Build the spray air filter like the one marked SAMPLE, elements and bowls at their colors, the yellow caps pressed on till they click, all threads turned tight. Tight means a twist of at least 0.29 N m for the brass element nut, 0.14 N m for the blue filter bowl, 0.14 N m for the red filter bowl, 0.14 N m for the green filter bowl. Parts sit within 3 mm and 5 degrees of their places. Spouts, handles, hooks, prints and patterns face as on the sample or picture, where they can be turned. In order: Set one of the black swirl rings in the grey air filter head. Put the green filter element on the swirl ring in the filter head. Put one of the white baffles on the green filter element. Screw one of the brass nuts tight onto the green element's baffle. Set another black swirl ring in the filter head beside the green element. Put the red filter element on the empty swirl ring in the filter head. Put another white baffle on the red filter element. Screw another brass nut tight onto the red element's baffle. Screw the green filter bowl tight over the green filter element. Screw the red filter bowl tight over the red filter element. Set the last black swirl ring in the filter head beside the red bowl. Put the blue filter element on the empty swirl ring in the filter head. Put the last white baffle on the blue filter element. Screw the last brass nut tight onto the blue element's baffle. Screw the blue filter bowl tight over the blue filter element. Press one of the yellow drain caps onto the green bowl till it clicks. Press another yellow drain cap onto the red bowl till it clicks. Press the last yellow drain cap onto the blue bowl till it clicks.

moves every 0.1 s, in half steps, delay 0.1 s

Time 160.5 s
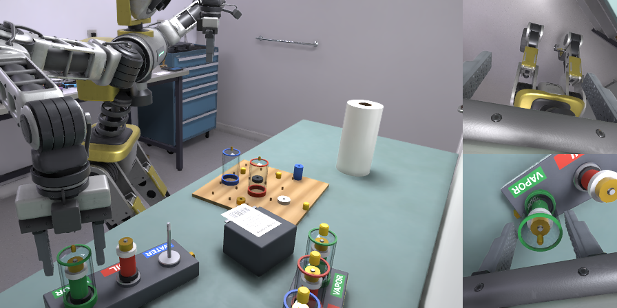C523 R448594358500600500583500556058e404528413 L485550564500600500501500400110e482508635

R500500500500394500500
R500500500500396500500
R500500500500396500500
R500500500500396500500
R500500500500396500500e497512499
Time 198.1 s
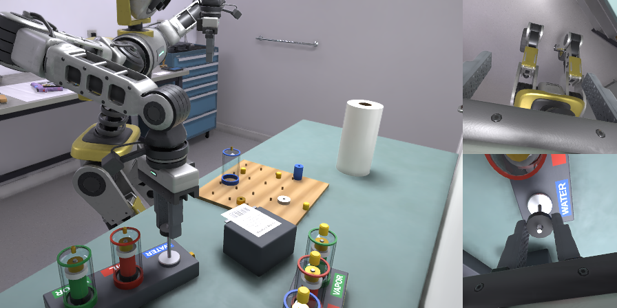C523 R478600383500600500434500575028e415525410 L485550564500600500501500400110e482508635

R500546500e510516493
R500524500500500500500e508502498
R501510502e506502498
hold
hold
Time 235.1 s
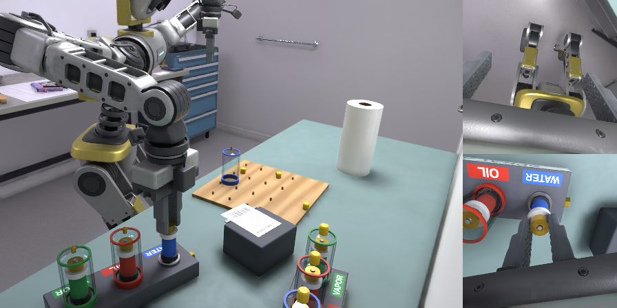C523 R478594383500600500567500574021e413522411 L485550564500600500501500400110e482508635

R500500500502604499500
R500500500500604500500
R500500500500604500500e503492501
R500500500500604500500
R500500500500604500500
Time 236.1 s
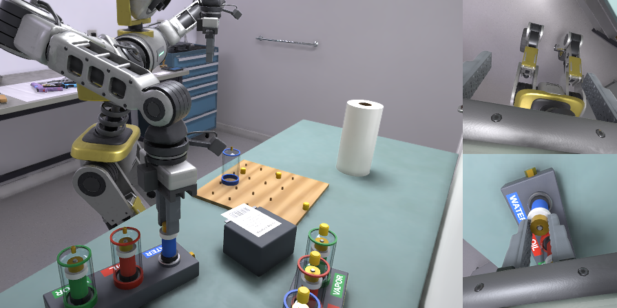C523 R478594383500600500541500409021e416516412 L485550564500600500501500400110e482508635

R500500500500596500500e505490503
R500500500500560500500
R500500500500522500500
hold
hold
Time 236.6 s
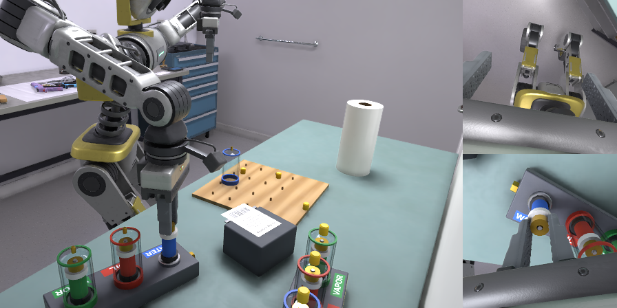C523 R478594383500600500485500401021e417514413 L485550564500600500501500400110e482508635

R500500500500500500510
R500500500500500500509
R500500500500492500500
R500500500500454500500
R500500500500416500500
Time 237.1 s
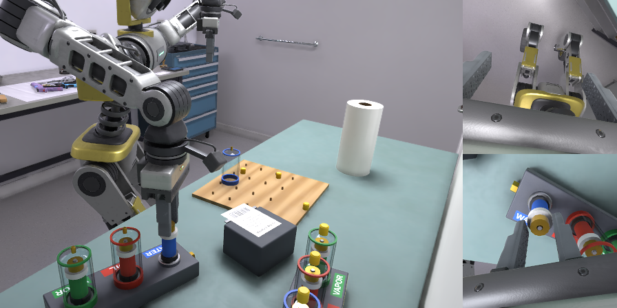C523 R478594383500600500492500400030e417515413 L485550564500600500501500400110e482508635

R500500500500400500500
R500500500500396500500
R500500500500396500500e492516496
R500500500500396500500
R500500500500394500500
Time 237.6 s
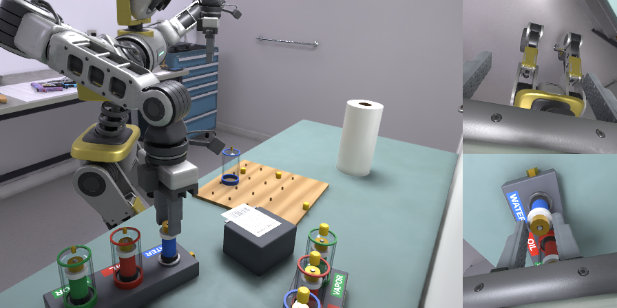C523 R478594383500600500577500436030e415519412 L485550564500600500501500400110e482508635

R500500500500396500500
R500500500500396500500e492516496
R500500500500396500500
R500500500500396500500
R500500500500396500500
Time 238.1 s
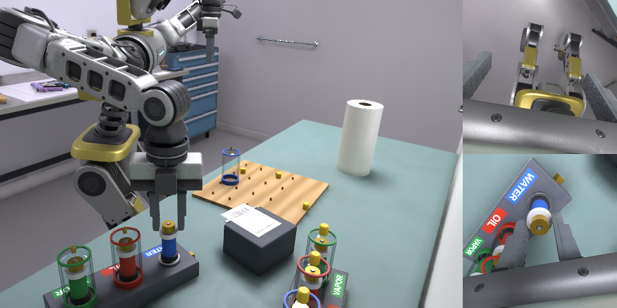C523 R478594383500600500596500530030e414522411 L485550564500600500501500400110e482508635

R500500500500396500500
R500500500500396500500e495516497
R500500500500394500500
R500500500500394500500
R500500500500396500500
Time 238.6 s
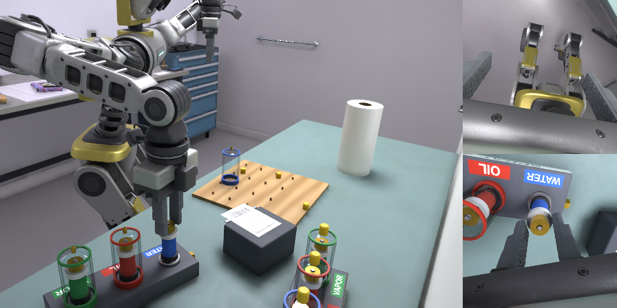C523 R478594383500600500527500596030e413525410 L485550564500600500501500400110e482508635

R500500500502396499500
R500500500502396499500
R500500500500396500500e496510499
R500500500500396500500
R500500500500396500500
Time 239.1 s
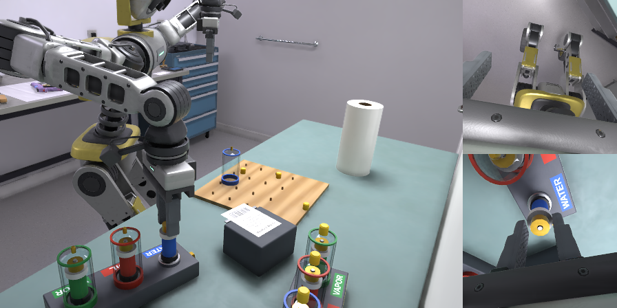C523 R478594383500600500434500575030e412527410 L485550564500600500501500400110e482508635

R500500500500396500500
R500500500500396500500e496508499
R500500500500396500500
R500500500500396500500
R500500500500396500500e497510499
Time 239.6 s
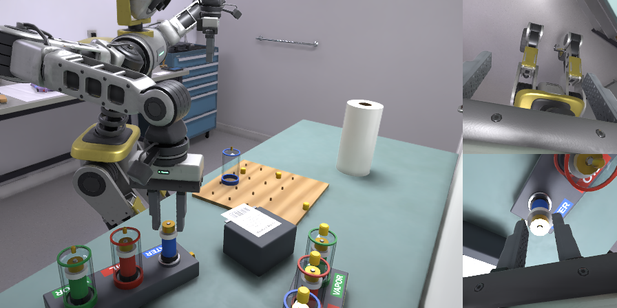C523 R478594383500600500401500486030e412528410 L485550564500600500501500400110e482508635

R500500500500394500500
R500500500500394500500
R500500500500404500500
R500500500500440500500
hold
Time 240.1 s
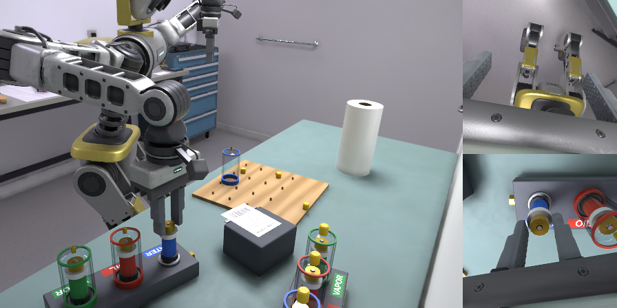C523 R478594383500600500452500412030e411529410 L485550564500600500501500400110e482508635

hold
R500500500500500500470
hold
hold
hold
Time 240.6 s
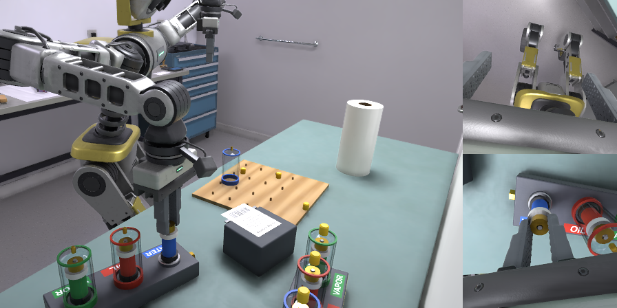C523 R478594383500600500456500410020e411529410 L485550564500600500501500400110e482508635

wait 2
R500500500500544500500
R500500500500590500500e498500501
R500500500500604500500
R500500500500604500500
R500500500500604500500
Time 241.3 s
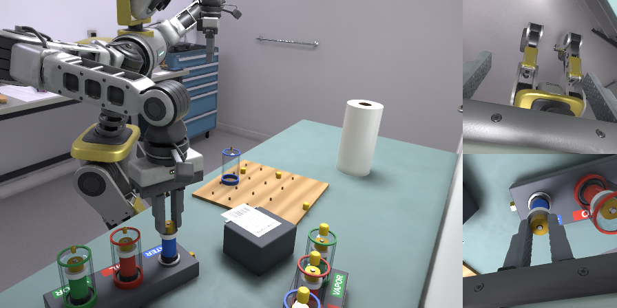C523 R478594383500600500412500453020e412528410 L485550564500600500501500400110e482508635

R500500500500604500500e502498499
R499500498500604500500
R499500498500604500500
R499500498500606500500
R500500500500606500500e501494502
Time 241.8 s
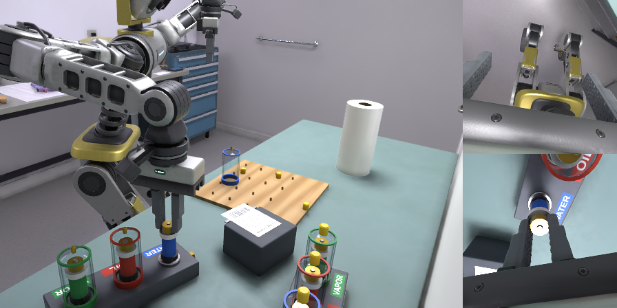C523 R478594383500600500413500548020e412526410 L485550564500600500501500400110e482508635

R500500500500604500500
R500500500500604500500
R500500500500604500500e500498500
R500500500500604500500
R500500500500604500500
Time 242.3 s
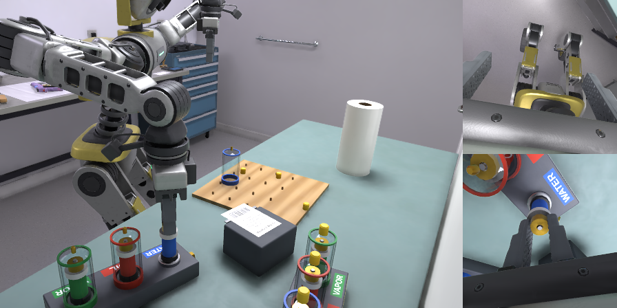C523 R478594383500600500493500600020e413525410 L485550564500600500501500400110e482508635

R500500500500604500500
R500500500500604500500
R500500500500604500500
R500500500500606500500e503494501
R500500500500606500500
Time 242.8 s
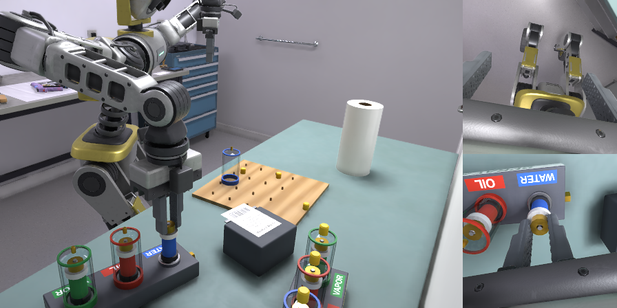C523 R478594383500600500580500560020e413522411 L485550564500600500501500400110e482508635

R500500500500604500500
R500500500500604500500e503492501
R500500500500604500500
R500500500500604500500
R500500500500604500500
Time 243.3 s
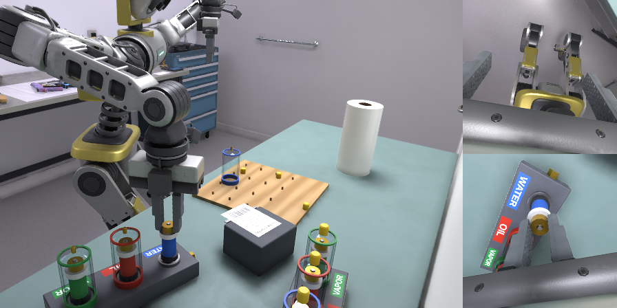C523 R478594383500600500594500466020e415519411 L485550564500600500501500400110e482508635

R500500500500604500500e505490503
R500500500502606499500
R500500500500606500500
R500500500500604500500
R500500500500596500500e505490503
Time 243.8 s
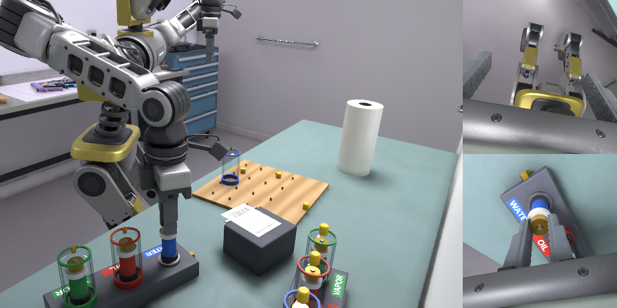C523 R478594383500600500522500402020e417515412 L485550564500600500501500400110e482508635

R500500500500560500500
R500500500500522500500
hold
hold
R500500500500500500510
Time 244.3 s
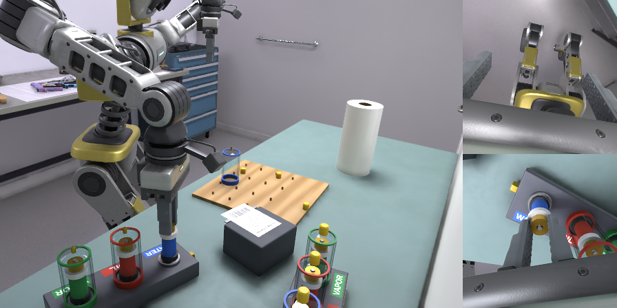C523 R478594383500600500485500401020e417515413 L485550564500600500501500400110e482508635

hold
hold
hold
R500500500500492500500
R500500500500456500500
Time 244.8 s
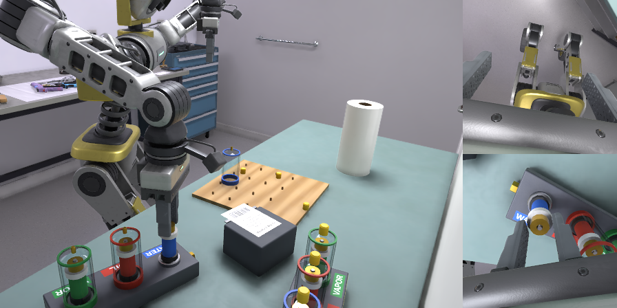C523 R478594383500600500487500401030e417515413 L485550564500600500501500400110e482508635

R500500500500418500500
R500500500500400500500
R500500500500404500500
R500500500500440500500e494514495
hold
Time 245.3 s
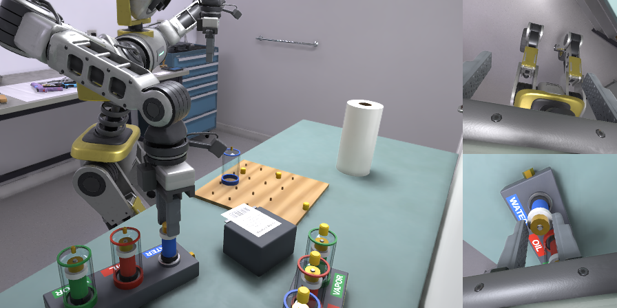C523 R478594383500600500559500419030e415518412 L485550564500600500501500400110e482508635

hold
R500500500500500500470
hold
hold
hold
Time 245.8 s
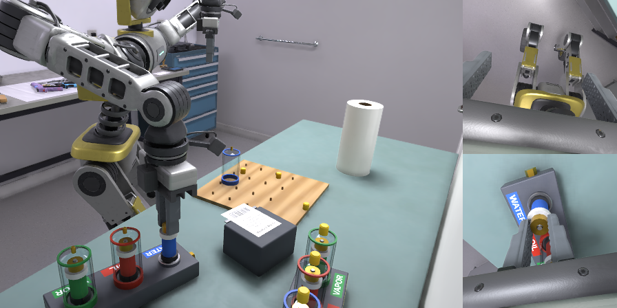C523 R478594383500600500560500420020e415518412 L485550564500600500501500400110e482508635

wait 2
R500500500500530500500
R500500500500558500500
R500500500500562500500
R500500500500556500500
R500500500500542500500
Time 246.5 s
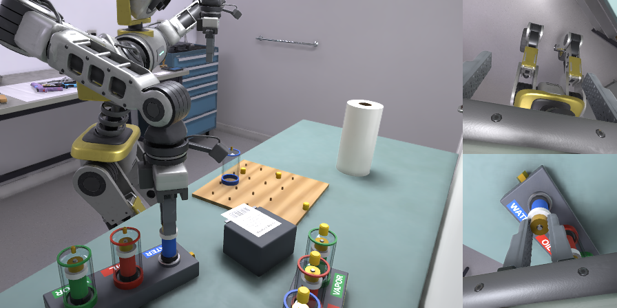C523 R478594383500600500521500402020e416516412 L485550564500600500501500400110e482508635

R500500500500528500500
R500500500500516500500
hold
hold
R500500500500504500510
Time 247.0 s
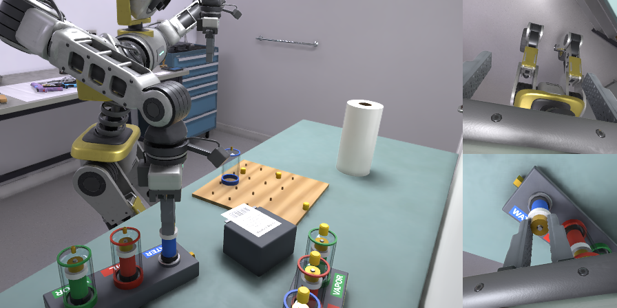C523 R478594383500600500509500400020e416515412 L485550564500600500501500400110e482508635

hold
R500498500
R501484502
R502470508
R508464527e491496505
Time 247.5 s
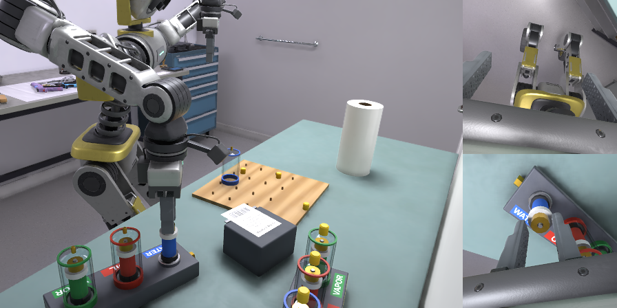C523 R478591384500600500508500400030e416514413 L485550564500600500501500400110e482508635

R514466546e490492507
R516474558
R518482564500496500500
R520490565500480500500
R520494563500460500528
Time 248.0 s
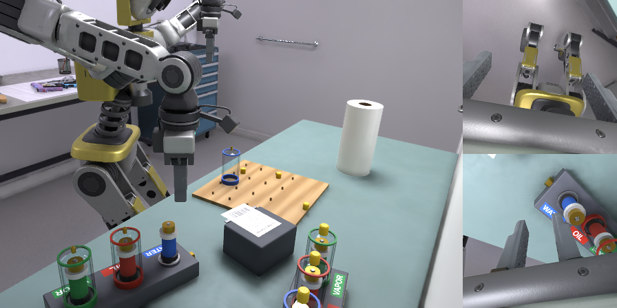C523 R483584400500600499514499401030e415511415 L485550564500600500501500400110e482508635

R518496566503436501500
R518498566503420501500
R520500565502414499500e510526484
R520500565500414500500e516530483
R520500565500414500500e522528483
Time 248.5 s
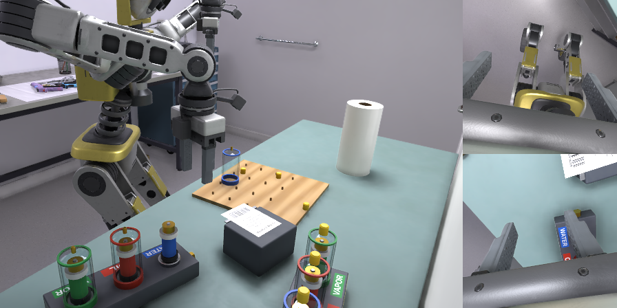C523 R488583418500600500577500436058e418516412 L485550564500600500501500400110e482508635

R518502566500414500500e526530483
R520500565502416499500
R520500565502416499500
R520502565500414500500
R518502566500414500500
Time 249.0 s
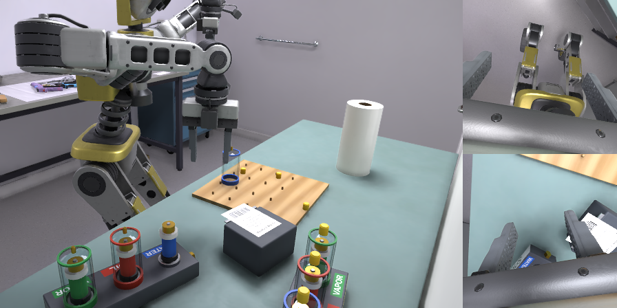C523 R494584436500600500599500513058e428527407 L485550564500600500501500400110e482508635

R518502566500414500500
R520500565500414500500
R520502565500416500500
R520502565502420499500e588588521
R518504566502438499500e579552526
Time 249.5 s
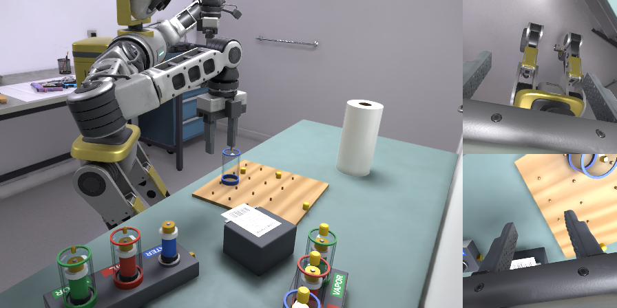C523 R499584454500600500559500581058e450553407 L485550564500600500501500400110e482508635

R518506566500460500500e575532527
R518508566500482500500e572518530
R520510563500496500500e563508527
R516516552e546502521
R510520539e530498516
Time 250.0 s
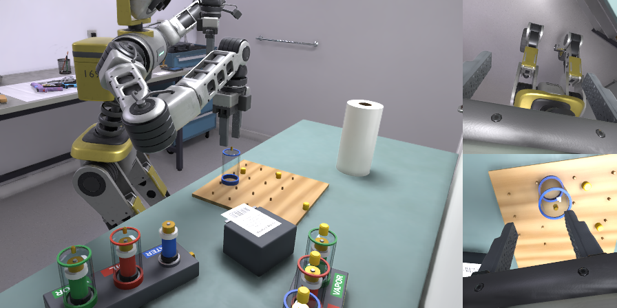C523 R504587471500600500543500590058e468558414 L485550564500600500501500400110e482508635

R505520522e513496507
R502516508e500496500
Re497496499
hold
R500500500
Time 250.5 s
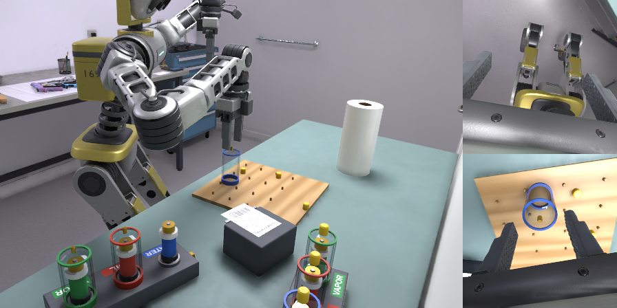C523 R505590473500600500543500590058e469557415 L485550564500600500501500400110e482508635

hold
R500504500
R500518500e495496497
R498534501e489494493
R500542500e487498492
R500540500e491508497
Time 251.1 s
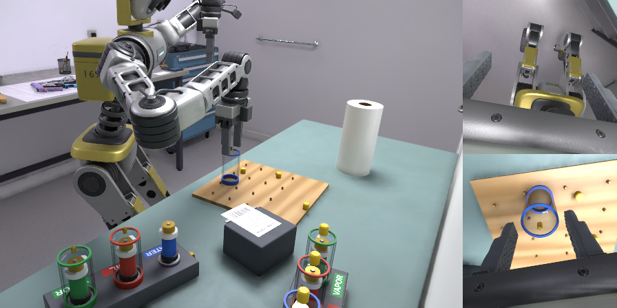C523 R505596473500600500543500590058e468556414 L485550564500600500501500400110e482508635

R500528500
R500516500
hold
hold
R500500500500500500482
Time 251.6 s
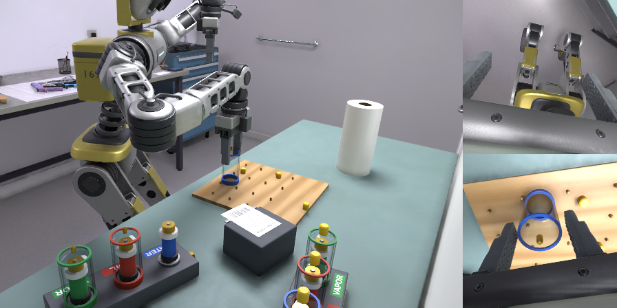C523 R505600474500600500543500590058e467558414 L485550564500600500501500400110e482508635

hold
hold
hold
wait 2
R499484498
R498468492
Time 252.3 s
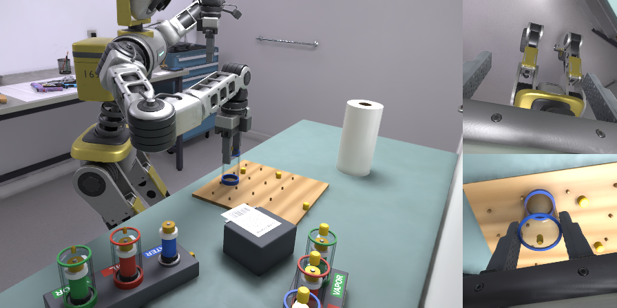C523 R505599473500600500543500590046e467557413 L485550564500600500501500400110e482508635

R492462473
R486462454
R482468441
R482474436500496500500
R482476436500478500500
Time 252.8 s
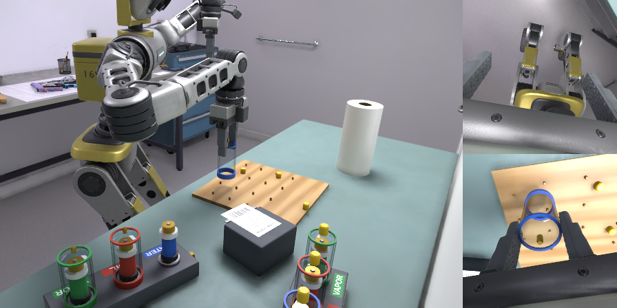C523 R501590461500600500542500591046e454550408 L485550564500600500501500400110e482508635

R483478438500456500500
R480480437498432501500
R480480437498416501500
R482480436500408500500
R482480436500406500500
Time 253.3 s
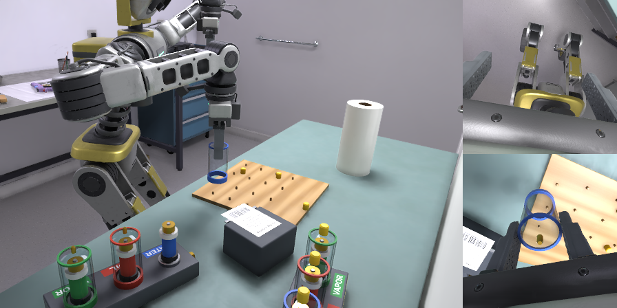C523 R496584443500600500478500598046e436540405 L485550564500600500501500400110e482508635

R482480434500406500500
R482480434500404500500
R480480437498404501500e454484506
R480482437498406501500e460492506
R482482436500406500500
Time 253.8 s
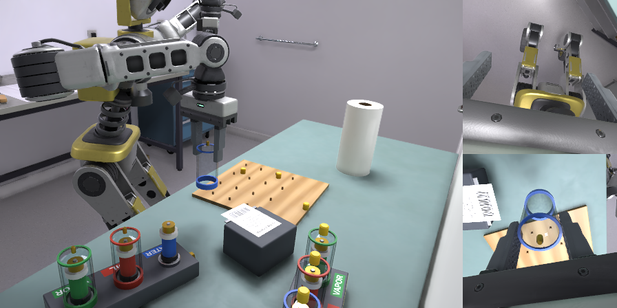C523 R491579425500600500410500544046e422534406 L485550564500600500501500400110e482508635

R482480436500406500500
R480480437498406501500
R480480437498404501500
R482480434500404500500
R482482434500410500500
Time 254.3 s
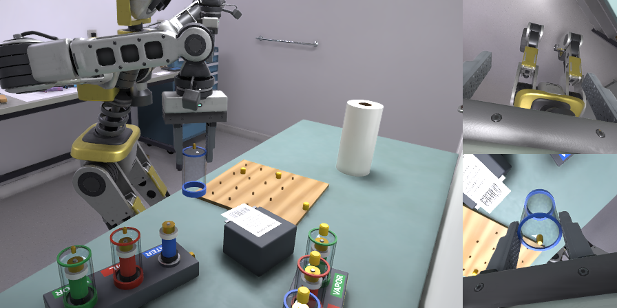C523 R485574408500600500410500457046e414532408 L485550564500600500501500400110e482508635

R480484435498432501500e488508502
R480484435498456501500e492508500
R482486436500478500500
R482492436
R485498444
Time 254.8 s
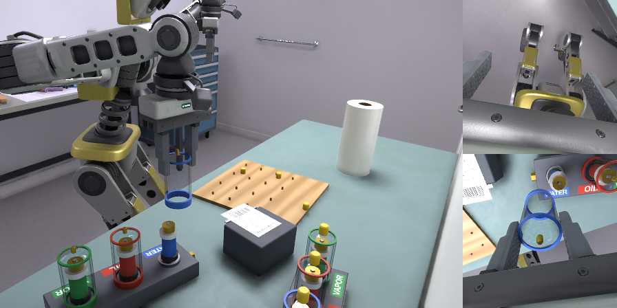C523 R480570390500600501431501428046e413533409 L485550564500600500501500400110e482508635

R486506456
R492510475498500501500
R497510490
R499508498
R500504500
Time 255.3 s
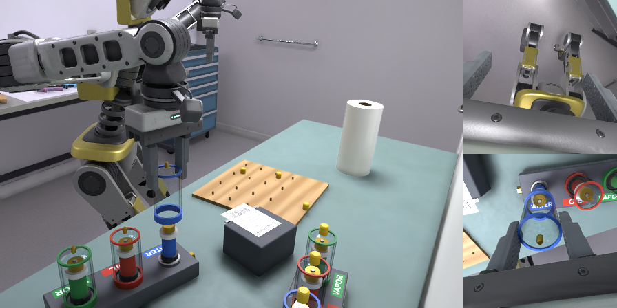C523 R478572383500600500431500427046e412532409 L485550564500600500501500400110e482508635

hold
hold
R500508500500490500500
R502518499500480500500
R500538500500478500500
R500560500500480500500
